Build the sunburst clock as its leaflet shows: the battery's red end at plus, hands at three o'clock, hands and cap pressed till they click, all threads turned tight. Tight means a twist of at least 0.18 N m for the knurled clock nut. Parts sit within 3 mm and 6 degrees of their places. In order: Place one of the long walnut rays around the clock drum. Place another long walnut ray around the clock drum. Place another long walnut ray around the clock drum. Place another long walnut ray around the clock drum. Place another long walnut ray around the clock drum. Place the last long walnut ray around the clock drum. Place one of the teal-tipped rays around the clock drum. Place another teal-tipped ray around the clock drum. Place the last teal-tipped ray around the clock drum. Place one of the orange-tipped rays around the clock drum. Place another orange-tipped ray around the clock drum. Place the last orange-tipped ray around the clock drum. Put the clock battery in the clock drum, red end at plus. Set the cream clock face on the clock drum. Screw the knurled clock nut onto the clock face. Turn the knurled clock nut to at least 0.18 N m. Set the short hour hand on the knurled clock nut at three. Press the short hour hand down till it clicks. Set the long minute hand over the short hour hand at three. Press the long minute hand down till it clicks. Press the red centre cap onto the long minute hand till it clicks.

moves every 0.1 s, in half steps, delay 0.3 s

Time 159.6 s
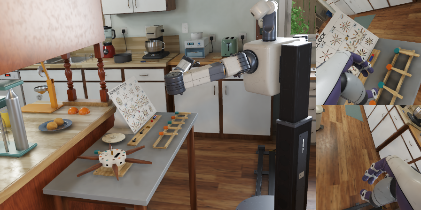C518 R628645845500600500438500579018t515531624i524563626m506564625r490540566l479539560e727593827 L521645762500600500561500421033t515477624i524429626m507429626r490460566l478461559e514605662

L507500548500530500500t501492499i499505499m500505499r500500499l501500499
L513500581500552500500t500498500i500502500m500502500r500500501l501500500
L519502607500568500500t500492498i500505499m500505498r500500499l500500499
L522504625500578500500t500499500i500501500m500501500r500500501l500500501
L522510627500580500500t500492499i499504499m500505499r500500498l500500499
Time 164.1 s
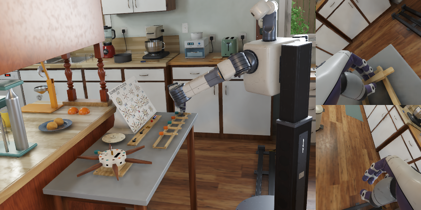C518 R628645845500600500438500579018t515531624i524563626m506564625r490540566l479539560e727593827 L527692805500600500470500405006t515465624i524443625m506443624r490460564l479461558e522631702

L500402496r500500497l500500498e477454487
L493388480500488500500
L485392457500472500500r500500497l500499498
L471420426500452500500
L460452396500436500500
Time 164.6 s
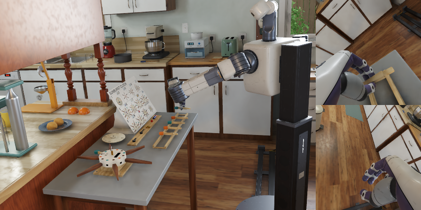C518 R628645845500600500438500579018t515531624i524563626m506564625r490540566l479539560e727593827 L526674803500600501473501404006t515465624i524444625m507444625r491460560l479461554e517622699

L455480379500424498500i498508496r499499499l500499499
L454494373500418498500
L452500375500418498500
L452502375498418498500r500499499l500499499
L452502377498418498500
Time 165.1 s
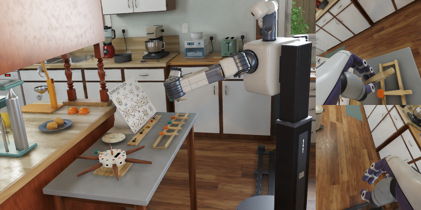C518 R628645845500600500438500579018t515531624i524563626m506564625r490540566l479539560e727593827 L518662781500600501522501402006t515465624i524444625m507444625r490460558l479460552e514614671

L452502375498418500500
L450502373498418500500t502484495r500498499
L450502373500418500500
L452502375500418498500
L452504373498416498500
